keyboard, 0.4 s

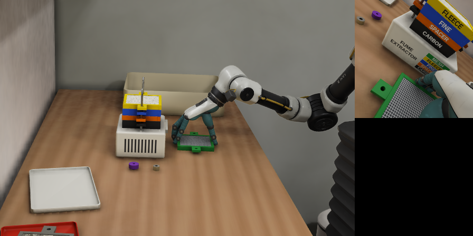R 83 609 1713, -1 100 -3, -100 -1 -4, 96, tips 15 -15 122, 21 108 123, 4 106 124, -13 106 121, -28 102 104. Base. Camera 623, 1 30 95, 100 -5 0

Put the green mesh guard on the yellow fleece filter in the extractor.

> a4 r56 s2 x4 thumb -1 0 0 ring -1 0 1
